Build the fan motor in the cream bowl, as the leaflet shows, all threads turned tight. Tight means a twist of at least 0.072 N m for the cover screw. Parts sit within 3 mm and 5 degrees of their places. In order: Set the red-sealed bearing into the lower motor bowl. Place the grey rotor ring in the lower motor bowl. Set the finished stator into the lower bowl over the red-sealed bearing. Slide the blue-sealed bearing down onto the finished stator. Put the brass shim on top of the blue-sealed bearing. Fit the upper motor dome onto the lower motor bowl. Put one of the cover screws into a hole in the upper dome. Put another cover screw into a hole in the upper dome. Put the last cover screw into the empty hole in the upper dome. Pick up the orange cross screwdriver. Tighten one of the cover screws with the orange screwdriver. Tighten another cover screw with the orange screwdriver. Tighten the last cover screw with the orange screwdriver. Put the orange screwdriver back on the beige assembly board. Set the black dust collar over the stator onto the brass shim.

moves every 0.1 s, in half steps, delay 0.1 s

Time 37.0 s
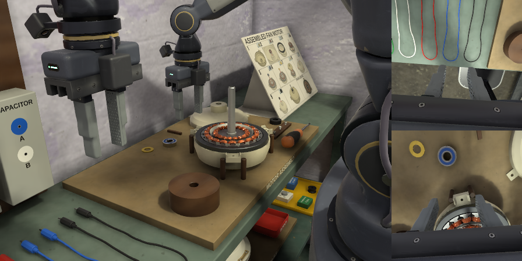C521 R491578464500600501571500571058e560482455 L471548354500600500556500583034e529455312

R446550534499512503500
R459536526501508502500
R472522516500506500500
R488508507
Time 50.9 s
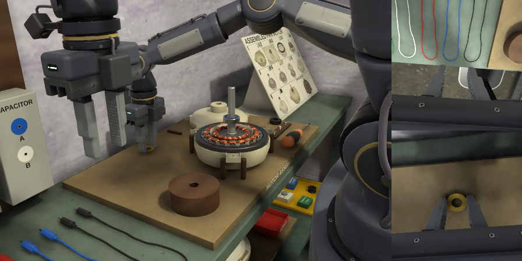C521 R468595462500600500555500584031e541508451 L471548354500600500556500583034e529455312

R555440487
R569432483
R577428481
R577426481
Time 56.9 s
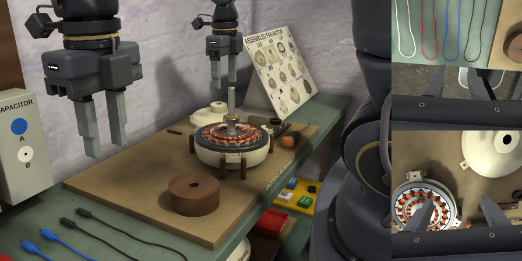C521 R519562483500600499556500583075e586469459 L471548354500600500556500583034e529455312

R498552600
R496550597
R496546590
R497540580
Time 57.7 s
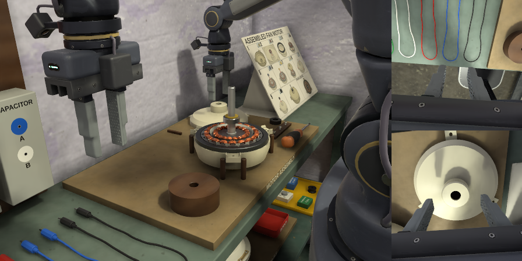C521 R517578514500600499556500583075e577488473 L471548354500600500556500583034e529455312

hold
hold
R501508497
R500518493
R500526493
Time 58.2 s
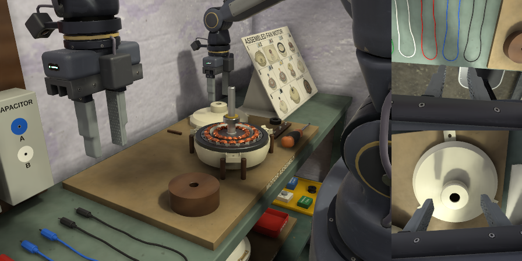C521 R517580513500600500556500583075e577488473 L471548354500600500556500583034e529455312

R500526496
R501522497
R501516497501498502460
R502510499500498500460
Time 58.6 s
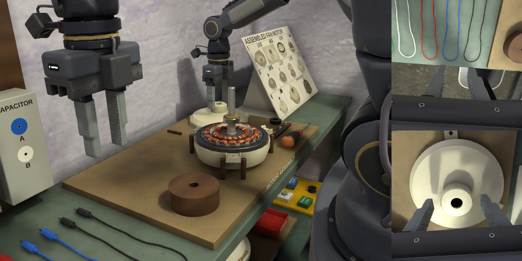C521 R517585513500600500555500583075e576490474 L471548354500600500556500583034e529455312

R502506499500500500460
hold
hold
hold
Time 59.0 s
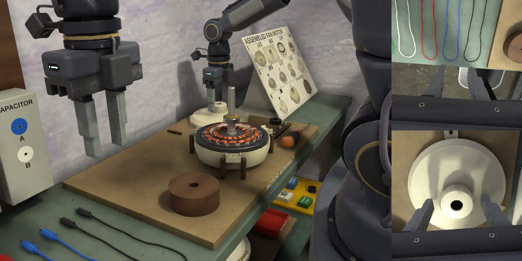C521 R517586513500600500555500583075e575490474 L471548354500600500556500583034e529455312

hold
R502498499500500500460
R502498499500500500460
R502498499500500500490
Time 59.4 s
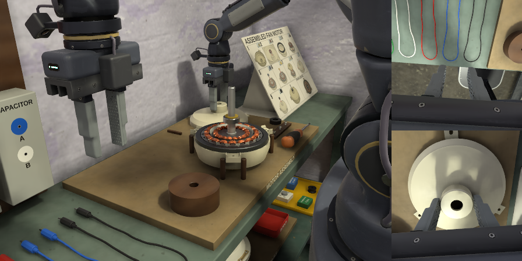C521 R517586513500600500555500583052e575490474 L471548354500600500556500583034e529455312

R502498499500500500490
R502498499500500500490
R502496499
R502480499
R502462496
R502444483
R503432468e520464482
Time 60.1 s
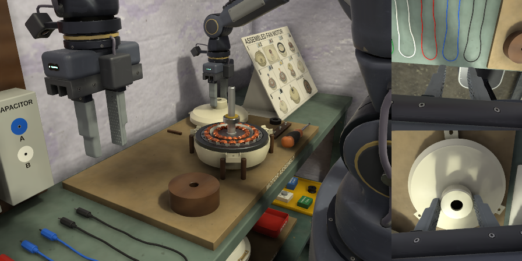C521 R517580512500600500555500583052e577487473 L471548354500600500556500583034e529455312

R503422452e524454474
R505416440
R505414433
R505414433
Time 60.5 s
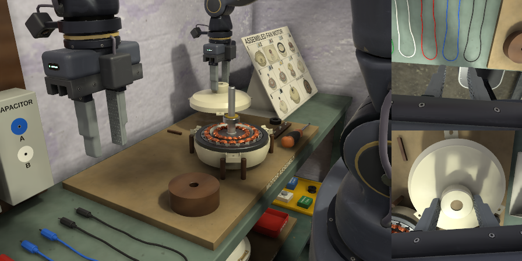C521 R518563500500600500555500583052e583476466 L471548354500600500556500583034e529455312

R505414433
R505414433
R507418432
R507422427
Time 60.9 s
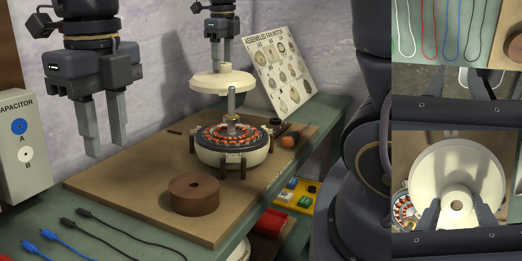C521 R519546486500600500555500583052e589467457 L471548354500600500556500583034e529455312

R507436415
R506458406
R507480399
R508496398
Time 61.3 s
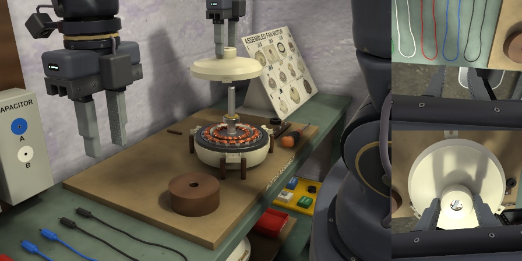C521 R520537467500600500555500583052e595461450 L471548354500600500556500583034e529455312

R509504403
R507504415
R505502440
R503500461
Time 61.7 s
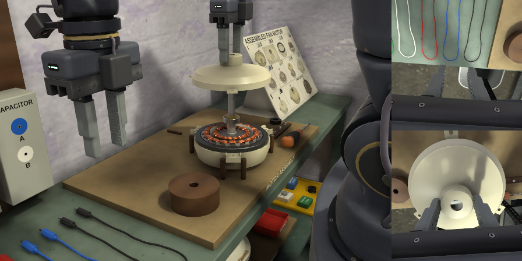C521 R521538449500600500555500583052e597458445 L471548354500600500556500583034e529455312

R502498480
R502496492
hold
hold
R503516501
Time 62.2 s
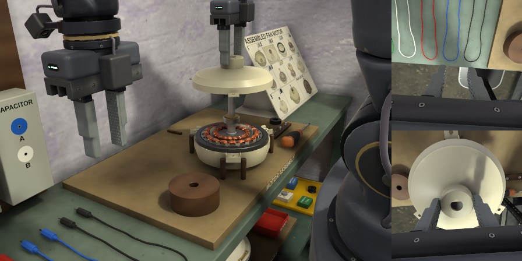C521 R521538446500600500555500583052e597458445 L471548354500600500556500583034e529455312

R503536501
R502554499
R502558499
R503550498
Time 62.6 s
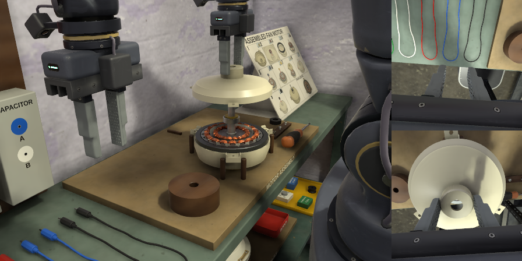C521 R521548446500600500555500583052e593459446 L471548354500600500556500583034e529455312

R503534501
R503524501
R502520499
R502526499
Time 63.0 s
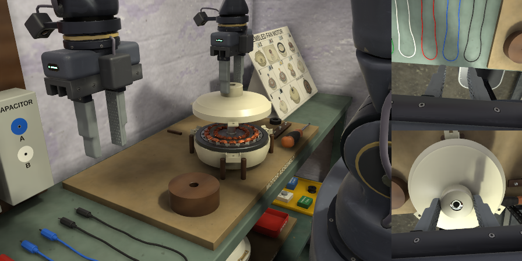C521 R521556447500600500555500583052e590461447 L471548354500600500556500583034e529455312

R502538499
R503546498
R503548498e477516516
R503534501
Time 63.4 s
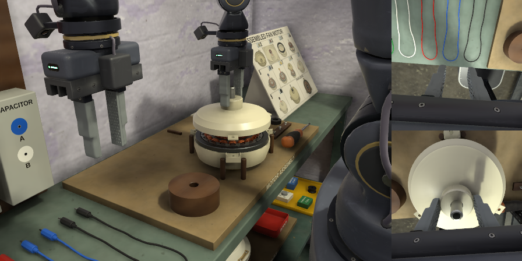C521 R521565446500600500555500583052e586463449 L471548354500600500556500583034e529455312

R503524501
R502516499
R502514499
R502512499
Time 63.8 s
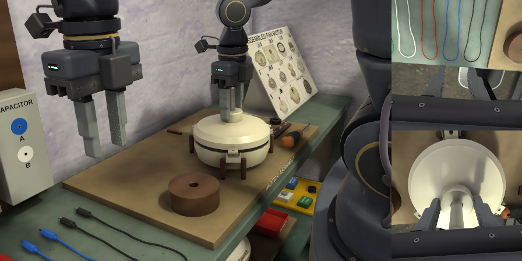C521 R521571446500600500555500583052e583465451 L471548354500600500556500583034e529455312

R502510499
hold
hold
hold
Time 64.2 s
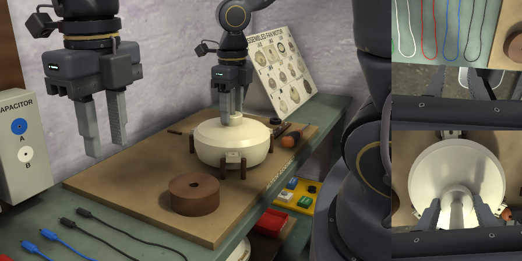C521 R521572446500600500555500583052e583465451 L471548354500600500556500583034e529455312

hold
R502502499500500500514
R502500499
R502498499
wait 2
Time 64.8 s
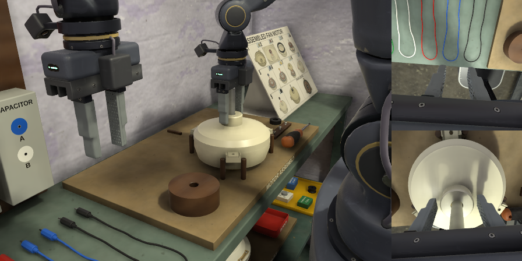C521 R521572446500600500555500583066e583465451 L471548354500600500556500583034e529455312

R503498501
hold
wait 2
R502482499
R502460499
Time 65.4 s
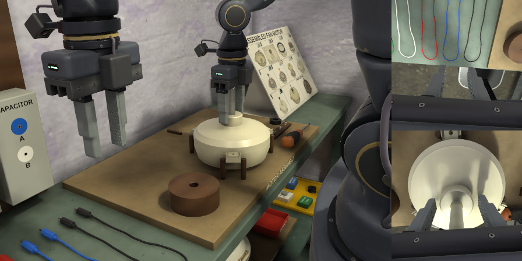C521 R521571447500600500555500583066e584465451 L471548354500600500556500583034e529455312

R502434499
R504420500500500500460
R506418503498502501460
R513428511500504500460
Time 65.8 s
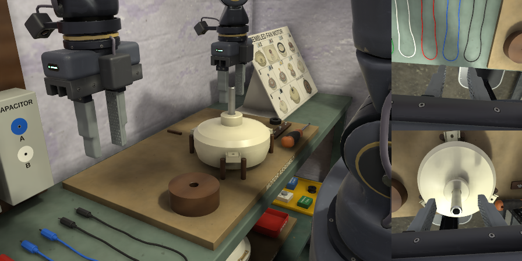C521 R521555447500600500556501583066e592461448 L471548354500600500556500583034e529455312

R527452523500510500500
R544476537500518500464
R557506550500524500500
R563528558500528500500
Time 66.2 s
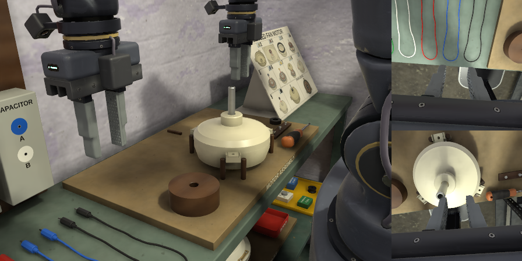C521 R529549454499600500565501576022e601458446 L471548354500600500556500583034e529455312

R562552556500528500500
R558568552500524500500
R554578550500522500500
R553580548500524500500
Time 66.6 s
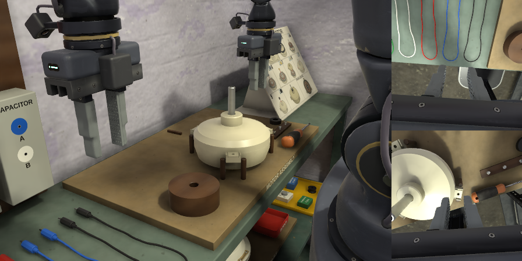C521 R542563466499600499578501562022e604459449 L471548354500600500556500583034e529455312

R553582548502524499500
R553582548502522499500
R546576540500518500500
R536566530500516500500
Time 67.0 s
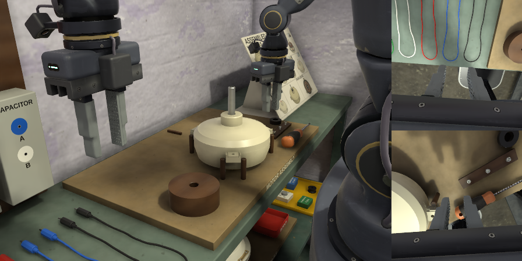C521 R552581476500600499587501549022e600463455 L471548354500600500556500583034e529455312

R522552518
R512538509502504499500
R504518502
hold
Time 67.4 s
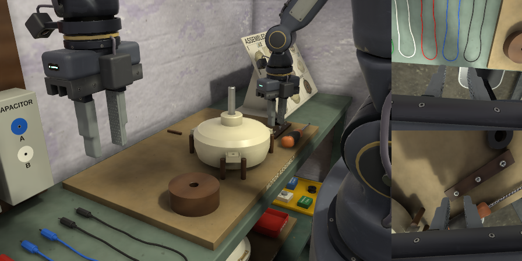C521 R555589479500600500589500545022e596466459 L471548354500600500556500583034e529455312

hold
hold
R502510499
R502522499
R501526497
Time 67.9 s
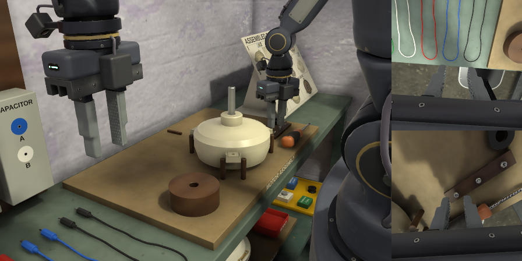C521 R555592479500600500589500545022e594468460 L471548354500600500556500583034e529455312

R501522497501502502478
R502514499
R502506499
R502502499
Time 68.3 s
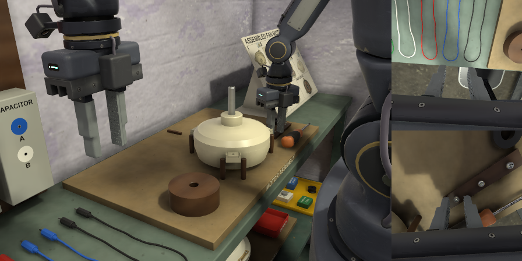C521 R555595478499600500590500544010e592469462 L471548354500600500556500583034e529455312

hold
hold
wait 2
R502482499
R500464496
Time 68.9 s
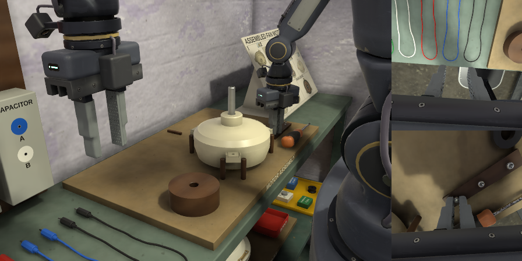C521 R555594478500600500590500544008e593469461 L471548354500600500556500583034e529455312

R491450484500504500500
R482444469500508500500
R471438450498512501500
R463436436498516501500e519474464
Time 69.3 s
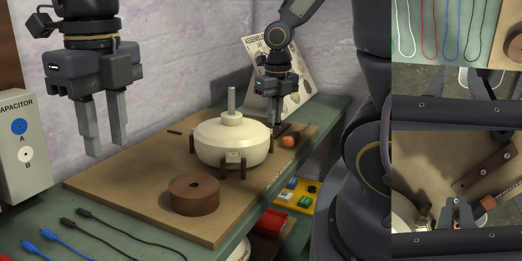C521 R551582472499600500592501539008e598463454 L471548354500600500556500583034e529455312

R459438429500518500500
R457440425500518500500
R455452422497518499500
R451464415497522499500
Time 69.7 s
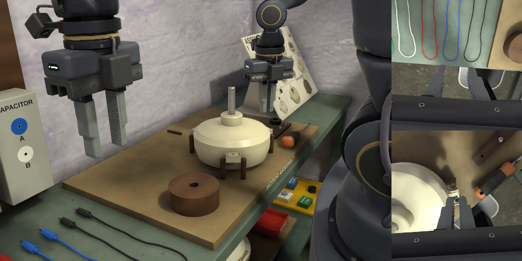C521 R543571459499600500596500528008e599459448 L471548354500600500556500583034e528455312

R449482412500522500500
R449492412500522500500
R445496409498524501500
R447500413498522501500
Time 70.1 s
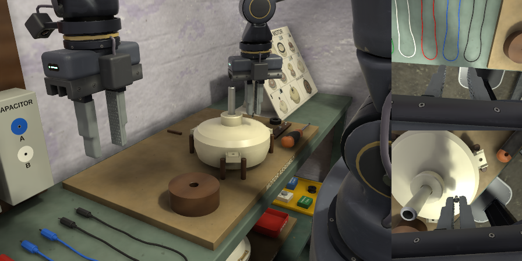C521 R530568438500600500600500510008e590458441 L471548354500600500556500583034e528455312

R453504419499520503500
R460510426499518503500
R471520445498514501500
R480532465500510500500
